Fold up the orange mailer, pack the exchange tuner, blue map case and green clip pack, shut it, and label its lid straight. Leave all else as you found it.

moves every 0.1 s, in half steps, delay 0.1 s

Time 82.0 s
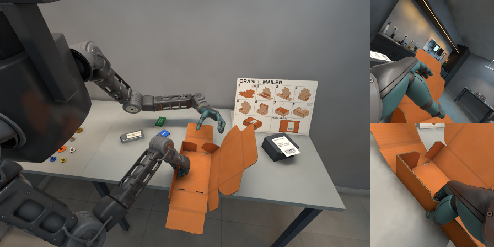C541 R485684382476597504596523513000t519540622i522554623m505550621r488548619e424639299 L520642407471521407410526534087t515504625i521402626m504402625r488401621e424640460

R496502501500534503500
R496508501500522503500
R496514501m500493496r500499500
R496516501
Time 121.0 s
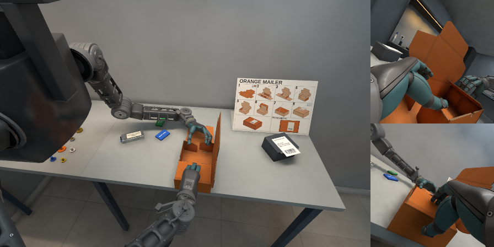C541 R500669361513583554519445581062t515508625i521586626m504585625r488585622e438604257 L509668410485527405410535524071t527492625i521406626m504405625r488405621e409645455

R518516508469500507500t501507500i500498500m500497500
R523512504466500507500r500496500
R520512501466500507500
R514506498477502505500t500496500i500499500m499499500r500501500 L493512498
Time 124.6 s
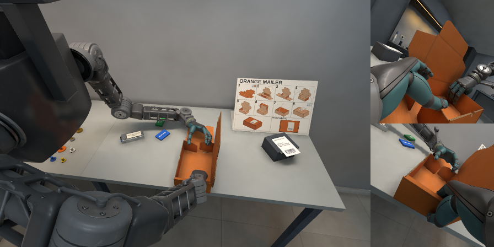C541 R505682357505600506521493598008t516539622i521561624m504563624r488569621e462574277 L509668410485527405410535524071t527492625i521406626m504405625r488405621e409645455

R496502501499502479500t501515494i499489496m500495498
R496500501499502479500t502516493
R496500501501502477500t502517493i500488496m501494498r500499500
R494500500499502479500t502518492m501493497r500498500
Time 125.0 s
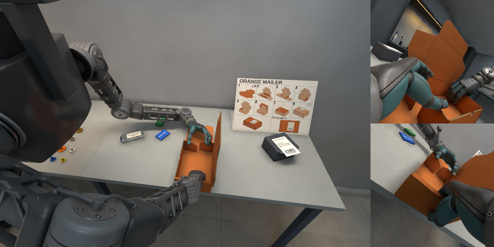C541 R505682357520598506521490597005t515540622i521559624m504561624r488567620e461573276 L509668410485527405410535524071t527492625i521406626m504405625r488405621e409645455

R497500500499500487500t502519492i499486495
R497500500t502521491i499485495m500491497r500498500
Rt503522490i499485494m500491496r500498500
Rt503523489i499483493m500490496r500498500
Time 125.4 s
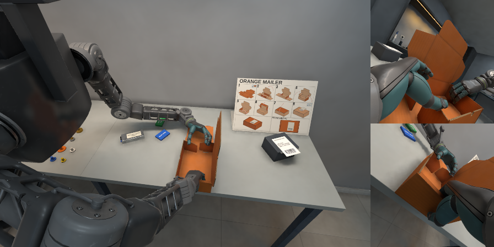C541 R505681357529596506520488597004t515541622i521559624m505561625r488565620e461572276 L509668410485527405409535524071t527492625i521406626m504405625r488405621e409645455

R497502500500500497500t503525488i499482493m500489495r500498500
R496502501499502484500
R493502501498504472500t504527486i498482492r500497499e503500506
R492502500497504465500e499510499
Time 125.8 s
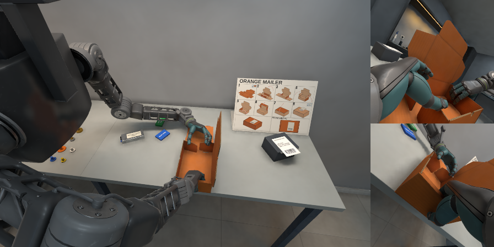C541 R505681357539592505520486597004t516540622i523558625m504560625r488563621e461572276 L509668410485527405410535524071t527492625i521406626m504405625r488405621e409645455

R492504500497504465500t504529484i497481491m501489494r500497499e493528490
R493504501497504465500e489540485
R493504498497506465500t506531483i501480491m501488494r500496499e484550480
R493506498497506467500e481552479
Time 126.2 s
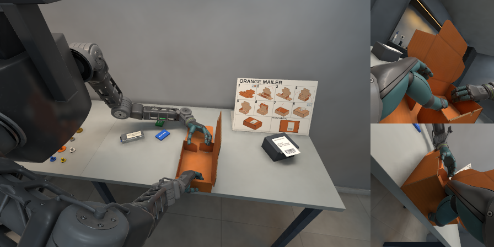C541 R505682358560580501519484597004t513540622i516558624m504560625r488564621e459579273 L509668410485527405410535524071t527492625i521406626m504405625r488405621e409645455

R496512498497504473500e479556484
R499516499498502477500e482552489
R496524498498502483500e485548495
R494532497496502481500t505534481m500490495r500496499e483554499
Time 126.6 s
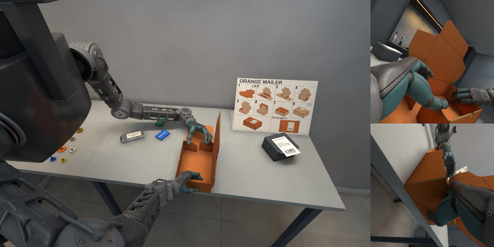C541 R505682358568573499520482596004t515539623i517557624m505559625r488563621e456587271 L509668410485527405410535524072t527493625i521406626m504405625r489405621e409645455

R494540497495500477500e483556502
Re487550507
R493540495494500479500
hold
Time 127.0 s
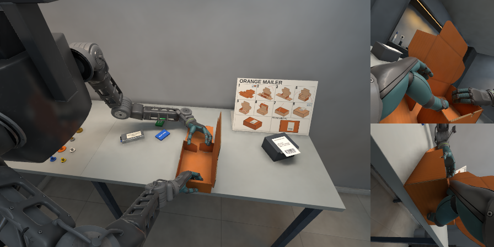C541 R505682358568573499521482596004t515538623i517556624m505559625r487563621e455589269 L509668410485527405410535524073t527494625i521406626m504405625r488405621e409645455

hold
R493540495488500478500
R493540498482500478500e496540520
R493540498480500478500e496540520
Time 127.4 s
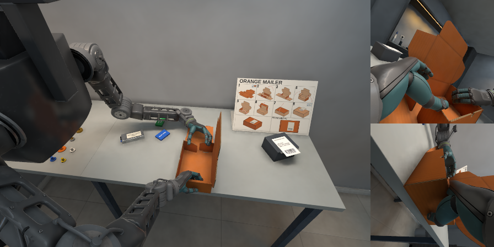C541 R505682358568573497521485597004t515539623i517556624m505559625r487562621e455588270 L509668410485527405410535524073t527494625i521406626m504405625r488405621e409645455

R493540498480500481500r501495499e498538521
R494540500478498482500e499538523
R494540500478498482500e500538524
R494540497479500484500e502536526
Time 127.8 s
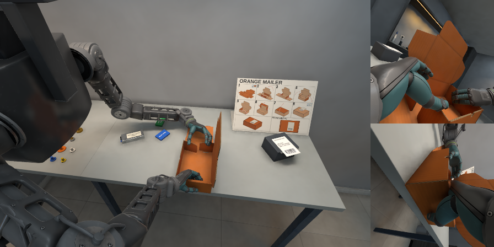C541 R505682358568573490520495598004t515538623i517556624m504558624r488560621e456588272 L509668409485527405410535524073t527494625i521406626m504405625r488405621e409645455

R494540497481500485500r500496499e500536524
R496540498481498485500e498538521
R494540497482498487500e498536518
hold
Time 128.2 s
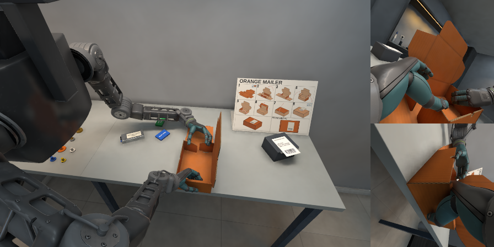C541 R505682358568571483519504598003t515538623i517555623m504557623r488557620e458587274 L509668410485527405410535524073t527494625i521406626m504405625r488405621e409645455

hold
Rr500497499
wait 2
R493538495502498487500t505530485i503486495m500495498r500498500
R495538494506498483500t504526488i504489496m500496498r500499500e470562482
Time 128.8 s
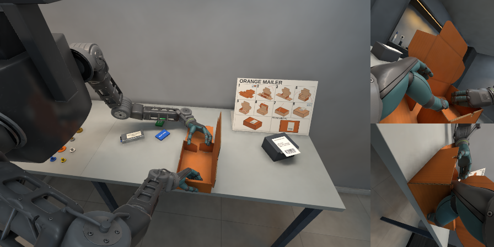C541 R505683359569570482520506598003t515537623i517555623m504556623r488556620e458588274 L509668410485527405410535524073t527494625i521406626m504405625r488405621e409646455

R493538493511498482500t503524490i503491497m500497499e460572474
R492538491512498481500t502522491i501492497m500498499e458572476
R490538490511496479500t502521492i500493497e461564479
R489540488511496479500t502521492i500495498m500499500
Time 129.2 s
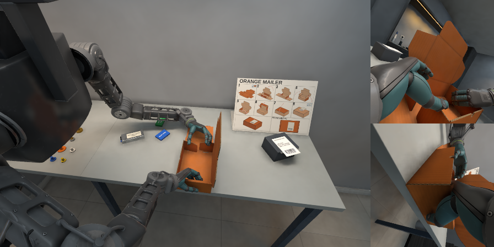C541 R506682359572568486521498598005t516534624i520553623m504555623r487556621e453594270 L509668410485527405410535524073t527494625i521406626m504405625r488405621e409645455

R488542487513498482500t500521492
R487544482515500484500t499522492i500497499
R484546482516502485500t498522492
R482550481515502486500i500498499m500501500
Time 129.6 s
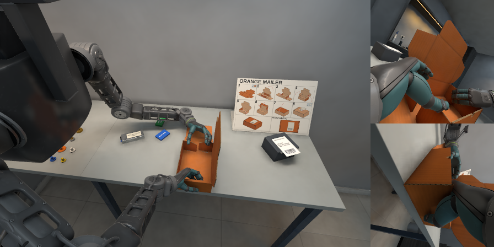C541 R507680360577563492519490598008t521531625i521552623m504555623r488556620e449599267 L509668410485527405409535524075t528496625i521406626m504405625r488405621e408645455

R481552479t496523492
R480554478509502495500
hold
hold
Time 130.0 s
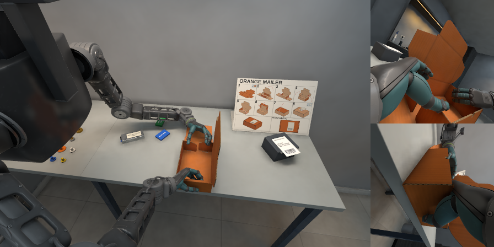C541 R507680360580560494518486597010t522529625i521551622m504556623r488556620e448600267 L509668410485527405409535524076t528497625i521406626m504405625r489405622e408645455

R482544478506500503500
R484532477505500509500t495524492
R487518480505500509500
R489502483505496506500t498516495i500499500r500499500
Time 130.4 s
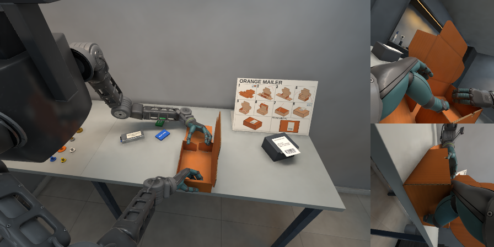C541 R506680359575566493520487597007t519533624i521553623m504556623r487557621e449598266 L509668410485527405409535524075t527496625i521406626m504405625r489405621e409646455

R493494487506492503500t502503499
R497486497504492499500t503495501i500499499m500500499r500498499
R500488500501494499500t503492501i500500499m500502500r500500499
R500494497501496499500t502493500i500502499m500503500r500502499
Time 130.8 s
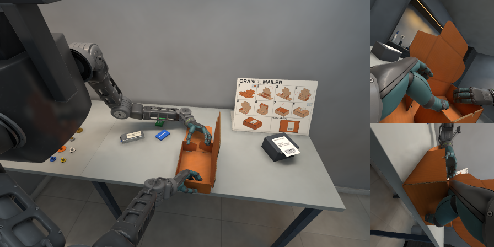C541 R505679358572569495519487597010t519531625i521554623m504557623r487559621e449595264 L508668410485527405409535524074t527495625i521406626m504405625r488405621e409645455

Rm500503500
R497500497
hold
hold
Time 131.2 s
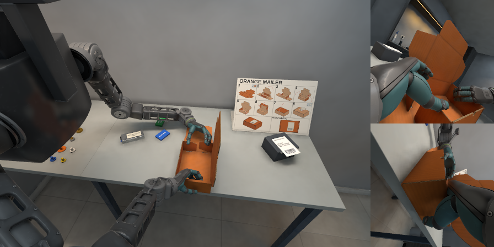C541 R505678358573569496518486597019t520526624i521558623m504561623r487562621e448595263 L508668410485527405409535524074t528495625i521406626m504405625r488405621e409645455

hold
Rr501499499e493508495
R497502500i499498499e476530486
Ri499497499e461546482
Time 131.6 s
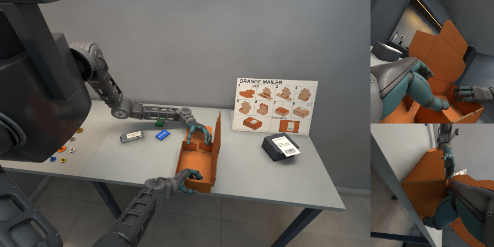C541 R505678358573569497518486597019t520526624i521558623m504561623r488561620e447597262 L508668410485527405409535524074t528495625i521406626m504405625r488405621e409645455

Rr500499500e457550483
R497502497i500497499e457548486
Re457548488
Re455548493
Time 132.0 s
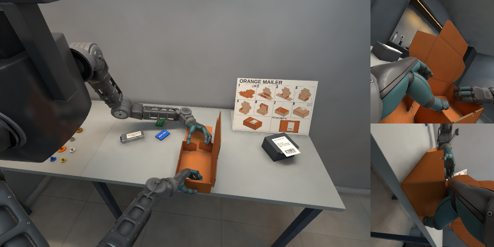C541 R505678358573569497518486597019t520526624i520558623m504561623r488561620e438608259 L508668410485527405409535524074t528495625i521406626m504405625r488405621e409645455

Ri500496499e455546495
R497502497e456544500
Re457542501
Re467532503
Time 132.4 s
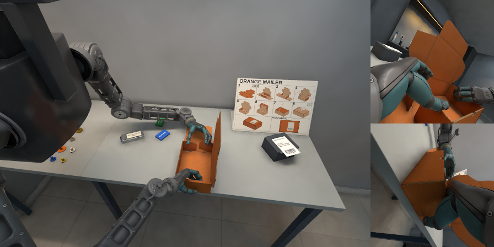C541 R505678358573569497518486597018t520526624i520557623m504561623r488561620e429617259 L508668410485527405409535524074t528495625i521406626m504405625r488405621e409645455

R496502498
hold
Ri501497498
hold
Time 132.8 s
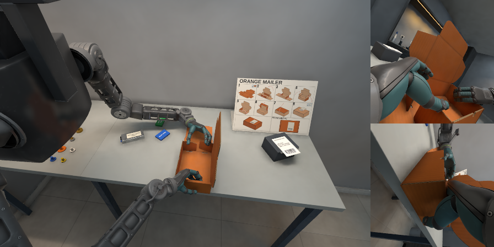C541 R505678358573568497518486597018t520526624i520557623m504561623r488561620e427619260 L508668410485527405409535524074t528495625i521406626m504405625r488405621e409645455

hold
Re486512502
Re471528507
R496502498500500503500r500501500e461536511
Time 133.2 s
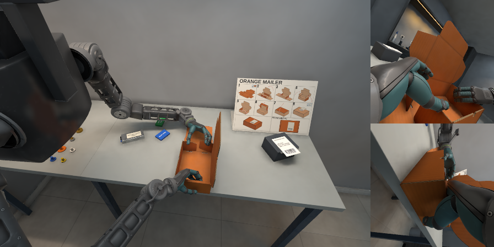C541 R505678358573568497518486597018t520526624i522556622m504561623r488560620e424621260 L508668410485527405409535524074t528495625i521406626m504405625r488405621e409645455

Ri499498500e460538513
R497500500500500500500e458536517
Re458536520
Re460534521
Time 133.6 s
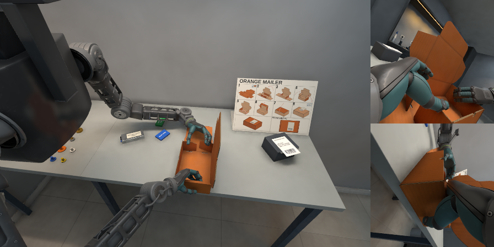C541 R505678358572569497518486597018t520526624i521557623m504561623r488561620e418627263 L508668410485527405409535524074t528495625i521406626m504405625r488405621e409645455

R497502497501500504500e471524516
R500500497502498517500e511496500
R503500494502498528500
R506498495502496534500
